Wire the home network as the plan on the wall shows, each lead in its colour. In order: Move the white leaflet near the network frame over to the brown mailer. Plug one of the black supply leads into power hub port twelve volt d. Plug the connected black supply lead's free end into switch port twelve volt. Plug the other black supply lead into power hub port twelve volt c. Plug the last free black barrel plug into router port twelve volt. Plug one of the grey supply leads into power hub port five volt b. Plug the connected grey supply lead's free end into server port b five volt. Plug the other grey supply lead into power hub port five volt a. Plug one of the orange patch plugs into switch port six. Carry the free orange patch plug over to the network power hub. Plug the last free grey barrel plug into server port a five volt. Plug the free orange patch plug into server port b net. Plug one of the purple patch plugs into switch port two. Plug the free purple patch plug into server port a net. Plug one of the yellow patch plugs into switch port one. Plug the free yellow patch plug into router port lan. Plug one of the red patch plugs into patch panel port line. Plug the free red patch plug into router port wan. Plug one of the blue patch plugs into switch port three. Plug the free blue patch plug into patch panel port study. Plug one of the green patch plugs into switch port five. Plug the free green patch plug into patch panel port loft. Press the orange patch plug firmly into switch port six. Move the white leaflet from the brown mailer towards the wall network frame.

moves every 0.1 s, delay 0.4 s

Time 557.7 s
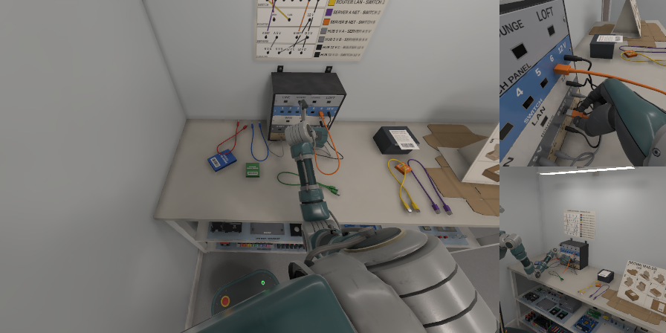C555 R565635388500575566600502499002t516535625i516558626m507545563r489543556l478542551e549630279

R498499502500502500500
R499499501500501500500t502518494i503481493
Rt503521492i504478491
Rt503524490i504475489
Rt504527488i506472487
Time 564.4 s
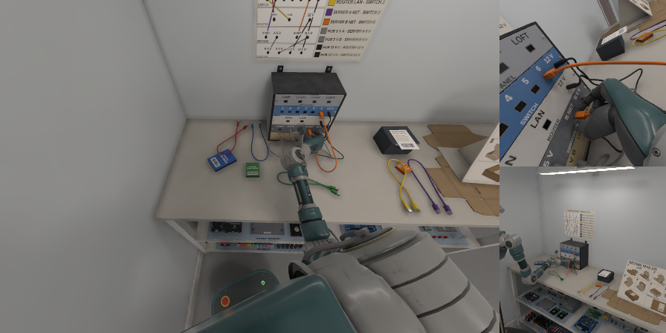C555 R565636393502532595600500498010t515529624i515565625m506544573r490541564l478540557e549633267

Rm500501500
R500499498r500500499
Rt500502500i500498500r500500497
Rt500505500i500496500
Ri500495500
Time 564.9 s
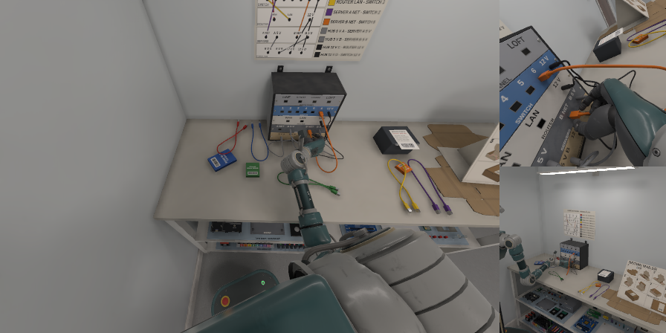C555 R565636388502532595600500498009t515530624i515564625m506543575r490540569l479540559e549634263

Rt500504500i500495500
Rt500504500i500495500
Rt500504500i501495500
Rt500504500i500500499
Rt500504500i500501500
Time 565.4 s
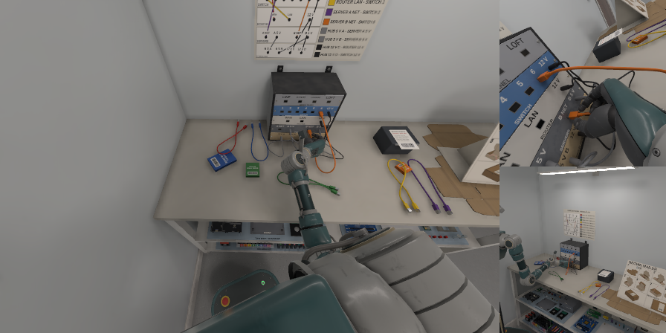C555 R565636388502531595600500498004t515533624i515560625m506544574r490540567l479539559e549634262

Rt501507497i502491497r500501499
Rm500499498r500501498l500500499
R500499500t501505498i501490498m500500497r500500497l500500498
R499499502t501507498i501492498m500500497r500500497l500500497
R499499504t500508497i501492497m500500497r500500497
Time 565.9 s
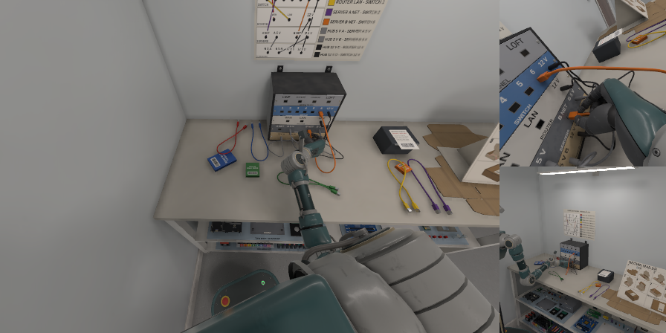C555 R565636388502531595600500498000t515538625i516558625m506544574r490540567l479539559e549634262

R499499506t501511496i502490496l500501498
R499498507501501500500t501511496i502489496m500500498r500501498
R498498507t501512496i502488495
R497499508500501500500t502513496i502487495
R497501509500501500500t502514495i502486494
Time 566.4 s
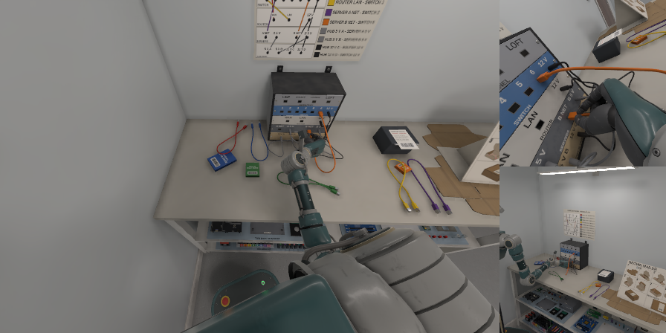C555 R565636389502531595600500497000t515539624i517552625m506544571r490540563l478539557e549634263

R497502510t502515494i503485493
R498502510t503515494i503483493
R498501511500500500500t503516494i503482492r500500499
R498499512
R498498511501501500500t502518493i501481491m500500499l501500499
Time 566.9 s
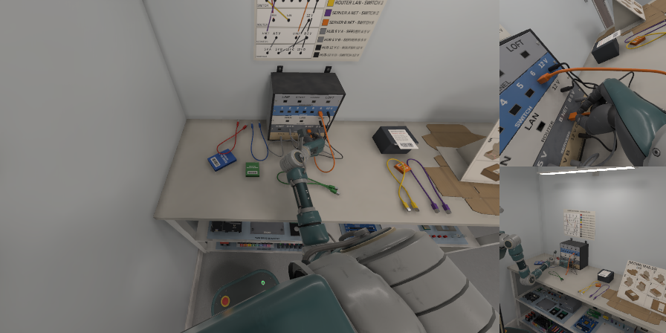C555 R565636390505531595600500495000t514541623i516553625m506544569r490541561l478540555e548634266

R498498511t503520491i502481490e504497510
R497499511t504521491i503480490e507496511
R497501511t505522490i504479489m500500499r500501499e506497510
R498502511t505523490i504477489
R498502509500498500500t506524489i505477488
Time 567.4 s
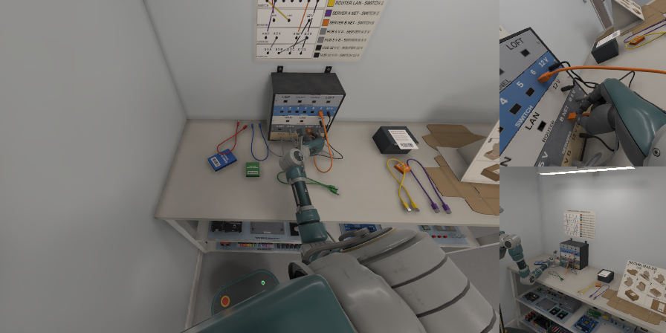C555 R566636391506531595600500494000t514540623i518551625m506544568r490541561l478540555e547634267

R498501506500496500500t505526488i505475486r500500499l500500499
R498501504500496500500
R498501502500497500500t505527488i505474486m500500499
R498501502500498500500t504518492i503483491m500500501r500500501l500500501
Rt502501498i500501498m500500505r500500502l500499504
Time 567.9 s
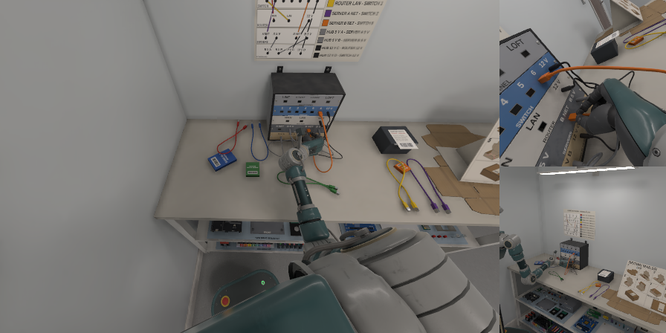C555 R566636391506531595600500493000t513540623i517551625m506544567r490542560l479540554e550634268

Rt501489501i498513501m500500506r500497504l500499503
Rt501487501i498515501m500500506r500498504
Rt501487501i497516501m500500502r500499503l501500502
Rt500495501i497515502m500500501r500500502
Ri499503500r500501502
